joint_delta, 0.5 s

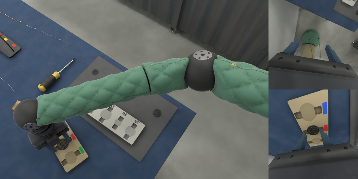R joints 65 17 -73 66 76 -91 70, 894 -12 29, -19 10 -98, -42 -91 -1, 47. L joints 146 9 -139 138 124 -34 83, 459 15 300, -2 1 -100, -1 -100 -1, 89. Torso joints 791. Camera 580 2 799, 22 -38 -90, -88 -47 -1

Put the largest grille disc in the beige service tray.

R529511511534522464524510
